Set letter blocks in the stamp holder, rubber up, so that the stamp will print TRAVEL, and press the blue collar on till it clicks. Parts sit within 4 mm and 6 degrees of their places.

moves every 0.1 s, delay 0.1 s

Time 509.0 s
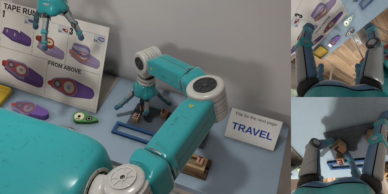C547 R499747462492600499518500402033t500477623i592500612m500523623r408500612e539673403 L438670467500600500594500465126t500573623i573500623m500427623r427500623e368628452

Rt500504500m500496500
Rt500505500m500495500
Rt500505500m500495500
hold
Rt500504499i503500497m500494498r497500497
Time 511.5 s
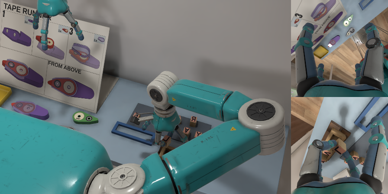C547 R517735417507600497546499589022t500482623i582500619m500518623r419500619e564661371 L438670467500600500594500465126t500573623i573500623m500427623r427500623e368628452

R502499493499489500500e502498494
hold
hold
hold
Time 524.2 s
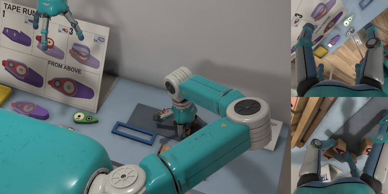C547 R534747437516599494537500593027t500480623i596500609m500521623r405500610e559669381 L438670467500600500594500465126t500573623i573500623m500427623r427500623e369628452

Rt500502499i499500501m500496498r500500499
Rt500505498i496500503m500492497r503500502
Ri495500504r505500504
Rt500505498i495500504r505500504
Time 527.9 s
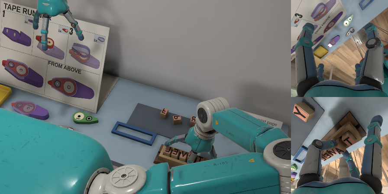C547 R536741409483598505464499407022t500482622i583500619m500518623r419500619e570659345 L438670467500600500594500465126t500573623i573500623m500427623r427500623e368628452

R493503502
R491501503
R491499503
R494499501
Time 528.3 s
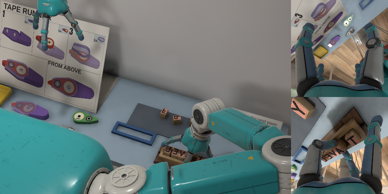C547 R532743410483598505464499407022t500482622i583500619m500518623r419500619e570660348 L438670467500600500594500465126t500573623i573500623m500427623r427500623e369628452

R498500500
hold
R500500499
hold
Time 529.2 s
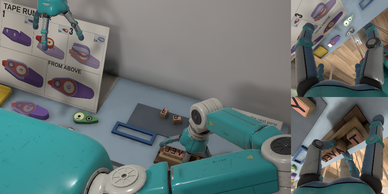C547 R532743410483598505464499407023t500481623i584500618m500518623r419500619e570660348 L438670467500600500594500465126t500573623i573500623m500427623r427500623e369628452

Rt500497500i498500502m500503500
R499497499t500497500i499500501m500504500
R499496500i502500499m500504500r496500498
R500495500t500498500i509500494r491500494
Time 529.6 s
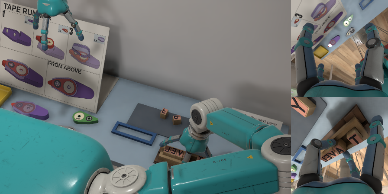C547 R532743410483598505464499407029t500479623i583500619m500521623r419500619e570660348 L438670467500600500594500465126t500573623i573500623m500427623r427500623e369628452

R500490499i508500494r489500493
R500486500r490500492
R501487507i506500495r493500494
R504491515500499500500i506500495
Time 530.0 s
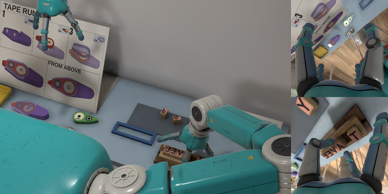C547 R532739410483598505464499407033t500477623i589500614m500523623r408500612e570659347 L438670467500600500594500465126t500573623i573500623m500427623r427500623e369628452

R506495528500497500500r498500498
R509498540500496500500i503500497r496500496
R511499548501496500500i502500498e492506539
R511499549501496499500
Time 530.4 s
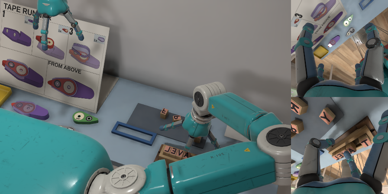C547 R535737425483598504468498405033t500477623i595500609m500523623r408500612e568661360 L438670467500600500594500465126t500573623i573500623m500427623r427500623e368628452

R511498548501496499500
R510499544501496499500
R508504532501497499500
R504507520501498500500
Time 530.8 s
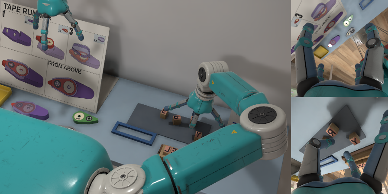C547 R540737443483598504473499404033t500477623i596500608m500523623r408500612e563664373 L438670467500600500594500465126t500573623i573500623m500427623r427500623e368628452

R502505509
hold
hold
hold
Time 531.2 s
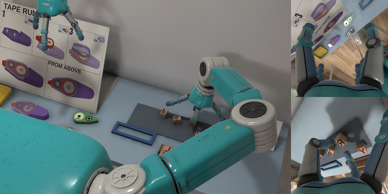C547 R541740449483598504475500403033t500477623i596500608m500523623r408500612e561667378 L438670467500600500594500465126t500573623i573500623m500427623r427500623e368628452

R500503499
R501508500
R500511500
R500511499
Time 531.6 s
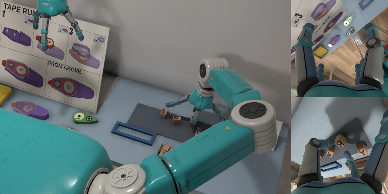C547 R541742449483598504475500403033t500477623i596500608m500523623r408500612e561668378 L438670467500600500594500465126t500573623i573500623m500427623r427500623e368628452

R500509499
R500506499
hold
hold
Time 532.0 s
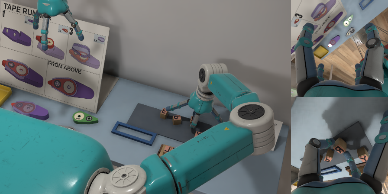C547 R541746449483598504475500403033t500477623i596500608m500523623r408500612e561670379 L438670467500600500594500465126t500573623i573500623m500427623r427500623e369628452

hold
Rt500504500m500495500
hold
Rm500495500
Rt500504501m500495500
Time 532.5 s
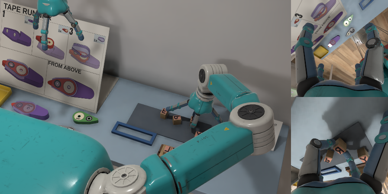C547 R541747449483598504475500403027t500480623i596500608m500520623r408500612e561670379 L438670467500600500594500465126t500573623i573500623m500427623r427500623e369628452

Rt500501500m500497499
Rt500504498i497500502m500492496r498500498
Ri496500504r501500501
Rt500506498i495500504m500492497r502500502
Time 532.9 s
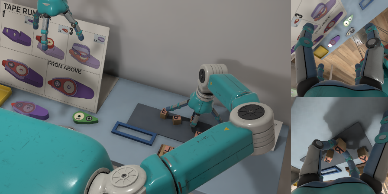C547 R541746449483598505475500403023t500481623i595500609m500517622r408500612e561670379 L438670467500600500594500465126t500573623i573500623m500427623r427500623e369628452

R499493499t500506498i495500504m500494498r502500502
R499484499i495500504
R500470500i494500504m500493498r502500501
R500456499
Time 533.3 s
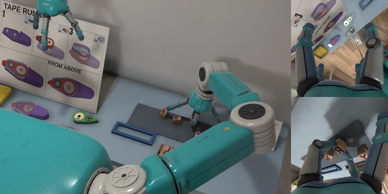C547 R541744449483598505475500403022t500482623i590500614m500517623r411500615e561669378 L438670467500600500594500465126t500573623i573500623m500427623r427500623e369628452

R499455495i494500504m500492497
R498467488i495500503
R497481476500502500500
R496492462500504500500e511486468
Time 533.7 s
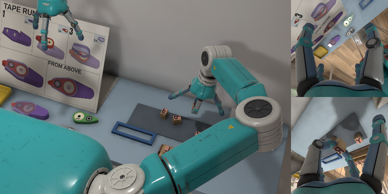C547 R540726445483598505474500403022t500482623i583500618m500517623r416500618e564660371 L438670467500600500594500465126t500573623i573500623m500427623r427500623e369628452

R495497452500504500500
R494499447500504500500
R494503447499505501500
R495510449499505501500
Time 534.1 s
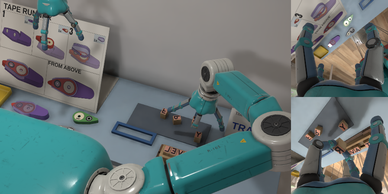C547 R539726425484599506468501405022t500482623i582500619m500517623r416500618e568655352 L438670467500600500594500465126t500573623i573500623m500427623r427500623e369628452

R496516458500504500500
R496520470
R498516483499501500500
hold
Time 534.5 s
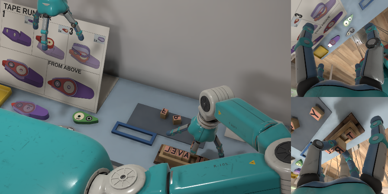C547 R537732410484598507463501407022t500482623i582500619m500517623r416500618e570656342 L438670467500600500594500465126t500573623i573500623m500427623r427500623e369628452

hold
hold
R499501500
R499505500
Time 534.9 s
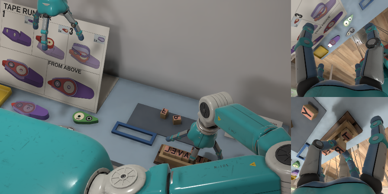C547 R537734408484599506463500407022t500482623i582500619m500517623r416500618e570657341 L438670467500600500594500465126t500573623i573500623m500427623r427500623e369628452

R499508499
R500509499
R500509499
R500508499
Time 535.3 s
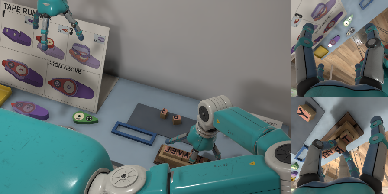C547 R537739408484599506463500407022t500482623i582500619m500517623r416500618e570658343 L438670467500600500594500465126t500573623i573500623m500427623r427500623e368628452

R500506499
R500506499
R499505499
R499504500
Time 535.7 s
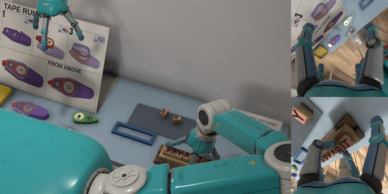C547 R537742408484599506463500407022t500482623i582500619m500517623r416500618e570659343 L438670467500600500594500465126t500573623i573500623m500427623r427500623e368628452

R500502500
hold
hold
R500499499t500504499m500494498r497500498
Rt500501499m500498499r499500499
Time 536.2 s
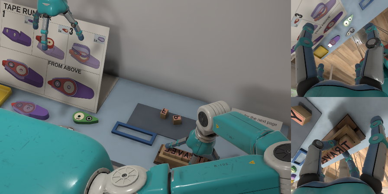C547 R537743408484599506463500407023t500481623i582500619m500518623r416500618e570660344 L438670467500600500594500465126t500573623i573500623m500427623r427500623e369628452

Rt500499500m500501500r499500500
Rt500498500m500502500
R499498499t500497500m500503500
R499497499t500496500m500504500
R500496500i503500499m500505500r498500499
R500495500i508500495r493500495
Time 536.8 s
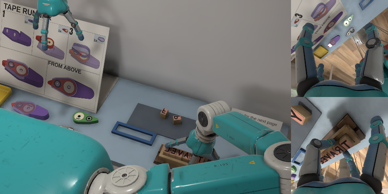C547 R537743408484599506463500407031t500477623i583500618m500522623r415500617e570660344 L438670467500600500594500465126t500573623i573500623m500427623r427500623e369628452

R500489500i510500493m500502500r492500494
R498483500i508500493r494500496
R492481503i508500493r496500496
R484482508500500499500r496500496e498493511
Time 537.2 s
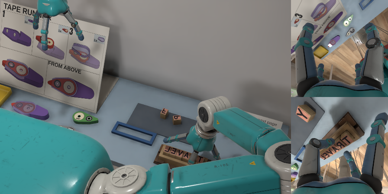C547 R536738409484599506463500407034t500477623i589500615m500524623r408500613e570658343 L438670467500600500594500465126t500573623i573500623m500427623r427500623e369628452

R471488515499500497500r496500496e496494529
R459495522498500496500i506500495
R453499525498500496500i506500495
R451499527498500495500r499500499
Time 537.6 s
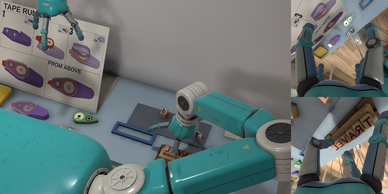C547 R522734416488599504463500407034t500477623i593500611m500524623r405500609e568657355 L438670467500600500594500465126t500573623i573500623m500427623r427500623e369628452

R450498527499500495500i502500498
R449500527499500495500
R452508525499500496500e464504556
R455516523498500496500e464510550
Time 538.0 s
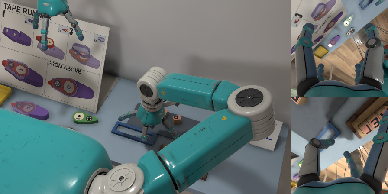C547 R499736429497600501463500407034t500477623i596500609m500524623r404500608e555659386 L438670467500600500594500465126t500573623i573500623m500427623r427500623e369628452

R466520518499499497500e469514538
R479520511500499498500
R490513504
hold
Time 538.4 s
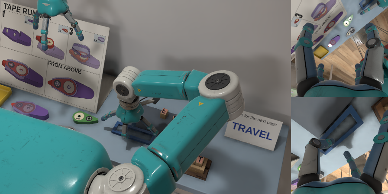C547 R489744435500600500464500407034t500477623i596500609m500524623r404500608e545663397 L438670467500600500594500465126t500573623i573500623m500427623r427500623e368628452

hold
hold
R500501500500501500500t500505500m500494500
R500504500
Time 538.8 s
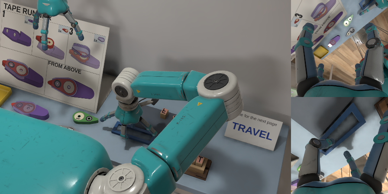C547 R488744435500600500464500407034t500477623i596500609m500524623r404500608e545664398 L438670467500600500594500465126t500573623i573500623m500427623r427500623e368628452

R500506500t500505500
R500506499t500502500m500496499
R500508499t500505498i497500503m500492496r501500501
R499509499t500501500i500500501m500497499r499500500
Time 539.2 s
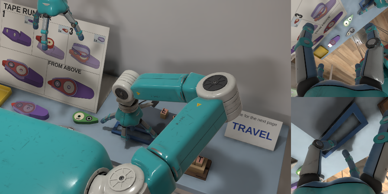C547 R488748435500600500463500407020t500483623i596500609m500516622r404500608e544667398 L438670467500600500594500465126t500573623i573500623m500427623r427500623e369628452

R499508499t500504498i497500502m500494497r501500501
R500505499t500503499i496500503m500496499r504500504
R500502499t500498501i502500498m500503502r500500501
Rt500498502i506500495
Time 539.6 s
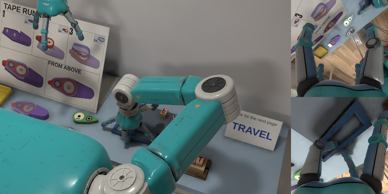C547 R488751435500600500463500407013t500486622i590500614m500512621r405500610e544669399 L438670467500600500594500465126t500573623i573500623m500427623r427500623e368628452

hold
Ri503500497
Rt500504500i501500499m500496500
Rt500506500m500495500
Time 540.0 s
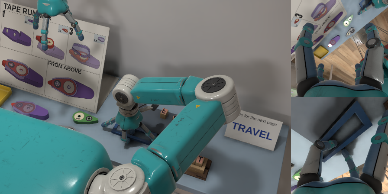C547 R488751435500600500463500407019t500484623i595500610m500516623r405500610e544669399 L438670467500600500594500465126t500573623i573500623m500427623r427500623e369628452

Ri502500498m500495500
Rt500505500m500495500
Rt500503498i502500498m500495498
Rt500507496i499500500m500490495r501500501
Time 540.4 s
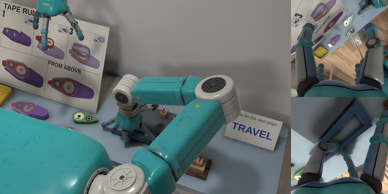C547 R488751435500600500463500407008t500490624i594500611m500511624r405500610e544669399 L438670467500600500594500465126t500573623i573500623m500427623r427500623e369628452

Ri497500503m500491495r504500503
R500498500i496500503r506500504
R500497499500501500500i497500503r505500504
R499491495500507500500t500505498i497500502r505500504
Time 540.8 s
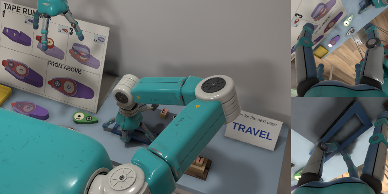C547 R488751435500600500462500407006t500491623i590500614m500510623r410500614e544669399 L438670467500600500594500465126t500573623i573500623m500427623r427500623e369628452

R498485488500514500500i497500502r506500504
R497487480500525500500r504500503
R496494475500532500500
R497502478500528500500t500506497r502500501
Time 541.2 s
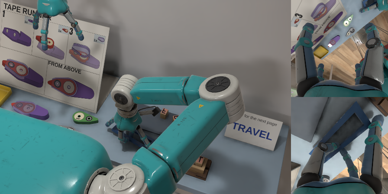C547 R487747428500600500434500425006t500490623i584500618m500510623r414500617e547666396 L438670467500600500594500465126t500573623i573500623m500427623r427500623e369628452

R498507485500519500500r500500499
R499509492500510500500
R499508497r502500501e500503501
R500504499r505500503
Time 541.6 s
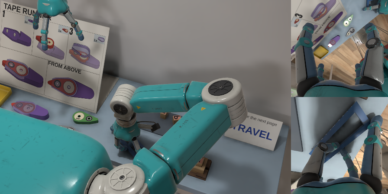C547 R487750424500600500421500438006t500491623i583500619m500510623r415500617e547668396 L438670467500600500594500465126t500573623i573500623m500427623r427500623e369628452

hold
hold
hold
R499500499t500503498i501500500m500496498
Rt500499500m500499500r499500499
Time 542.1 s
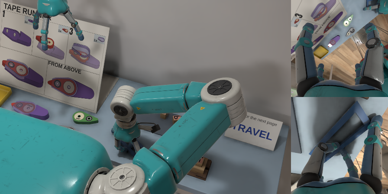C547 R487751424500600500421500438006t500491623i583500619m500510623r420500620e547668396 L438670467500600500594500465126t500573623i573500623m500427623r427500623e368628452

R500499499t500498500m500501500
Rt500497500m500503500
R500497500t500496500i499500501m500504500
Rm500504500r498500500
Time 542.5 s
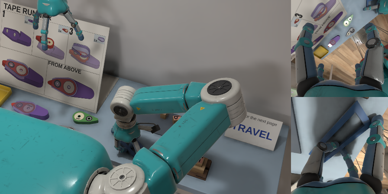C547 R487751424500600500421500438009t500488623i584500618m500511623r420500619e547668396 L438670467500600500594500465126t500573623i573500623m500427623r427500623e368628452

R500497499t500497500i505500496r493500496
R500495499i507500495r490500493
R499489499m500501500r492500495
R500484500i508500493r491500493
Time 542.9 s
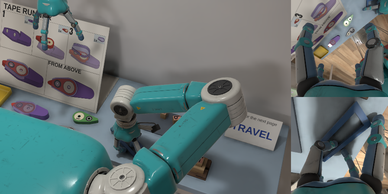C547 R487750424500600500421500438017t500485623i586500616m500515623r414500617e547668396 L438670467500600500594500465126t500573623i573500623m500427623r427500623e368628452

R504485501i507500495r493500495
R508488502i506500495r495500496
R510493503
R510497503
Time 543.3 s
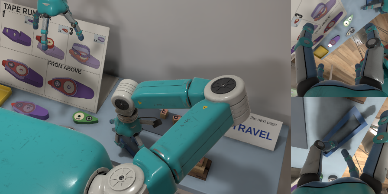C547 R489744425500600500421500438017t500484623i595500609m500515623r404500609e549664393 L438670467500600500594500465126t500573623i573500623m500427623r427500623e368628452

R506499501
R502499500
hold
hold
R500500499t500496500m500505500
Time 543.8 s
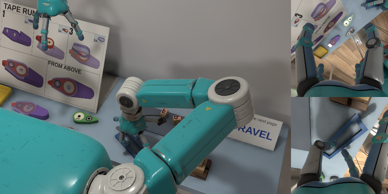C547 R491744425500600500421500438017t500484623i596500609m500515623r404500609e550664392 L438670467500600500594500465126t500573623i573500623m500427623r427500623e368628452

R500501500t500487500m500513500
R499501500t500481500m500520500
R499501499t500484500
R500502499
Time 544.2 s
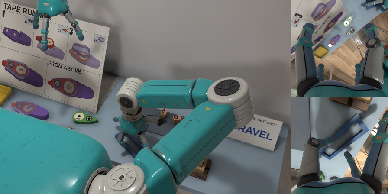C547 R491745426500600500421500438045t500470623i596500609m500528623r404500609e550664393 L438670467500600500594500465126t500573623i573500623m500427623r427500623e368628452

R500502499
R500502499
R499501499
R499501499
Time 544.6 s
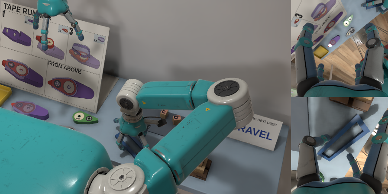C547 R491746425500600500421500438058t500464623i596500609m500536623r404500609e550665393 L438670467500600500594500465126t500573623i573500623m500427623r427500623e368628452

R500502499
R500502499
R500502499
R500504499
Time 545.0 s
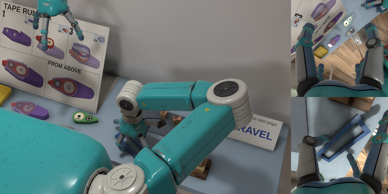C547 R491748425500600500421500438058t500464623i596500609m500536623r404500609e550666393 L438670467500600500594500465126t500573623i573500623m500427623r427500623e368628452

R500506499
R500506500
R499504500
hold
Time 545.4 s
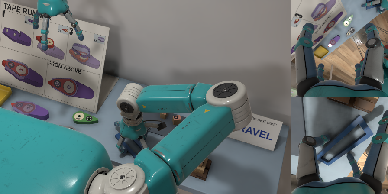C547 R491751426500600500421500438058t500464623i596500609m500536623r404500609e550668394 L438670467500600500594500465126t500573623i573500623m500427623r427500623e368628452

hold
R500499499
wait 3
Rt500508500m500492500
Rt500512500m500488500
Rt500512500m500488500
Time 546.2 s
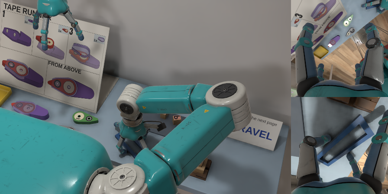C547 R491751425500600500421500438051t500468623i596500609m500533623r404500609e550668394 L438670467500600500594500465126t500573623i573500623m500427623r427500623e368628452

Rt500503499m500496499
Rt500511495i498500502m500482493r502500501
Rt500521489i496500504m500469483r504500504
Rt500526486i494500505m500464478r505500504
Ri494500505r505500504
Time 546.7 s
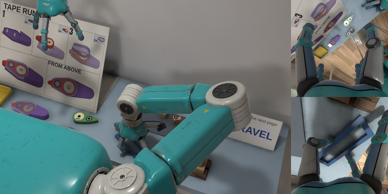C547 R491751425500600500421500438041t500473623i594500611m500528623r406500611e550668394 L438670467500600500594500465126t500573623i573500623m500427623r427500623e368628452

Rt500526486i495500504m500464478r505500504
R500498499i495500504r505500504
R501492499i495500503r506500504
R503484498
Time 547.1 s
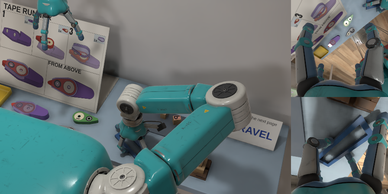C547 R492751425500600500421500438040t500474622i588500616m500528622r412500615e550668393 L438670467500600500594500465126t500573623i573500623m500427623r427500623e368628452

R512473495e510480486
R526462490t500525487i495500503r505500503e520472471
R540465484500498500500e526475458
R551478479500493500500i494500503r505500503
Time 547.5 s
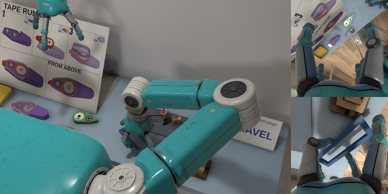C547 R497740423500600500421500438040t500474622i584500618m500528622r416500618e554661387 L438670467500600500594500465126t500573623i573500623m500427623r427500623e368628452

R555491478500483500500
R555496479499471500500
R546501482499467499500i497500501
R532506487500473499500
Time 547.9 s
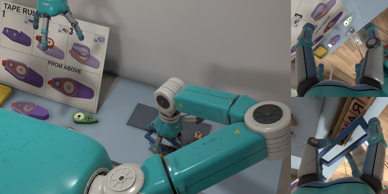C547 R523735414500600500444500417040t500474622i578500620m500528622r421500621e567656360 L438670467500600500594500465126t500573623i573500623m500427623r427500623e369628452

R517507492500483500500
R507503496
hold
R500499500500500499500
